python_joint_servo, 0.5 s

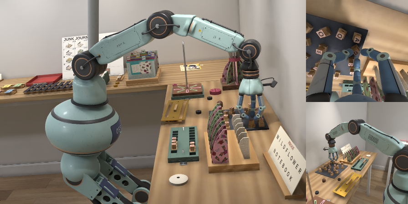R joints 11 52 54 -2 65 93, 622 -146 53, -2 -6 -100, -23 -97 7, 23, tips 0 -19 146, 17 10 146, -16 10 146. Torso joints 228. Base. Camera 525 -1549 604, -18 93 -31, 98 16 -11
arm.servo_j([0.198, 0.902, 0.946, -0.036, 1.133, 1.619])
arm.gripper.move(0.023)
arm.move_thumb(0.000, -0.019, 0.146)
arm.move_index(0.017, 0.010, 0.146)
arm.move_middle(-0.016, 0.010, 0.146)
torso.move(0.228)
base.move(0.000, 0.000, 0.000)

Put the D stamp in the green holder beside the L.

arm.servo_j([0.198, 0.923, 0.947, -0.036, 1.111, 1.620])
arm.move_middle(-0.017, 0.009, 0.147)
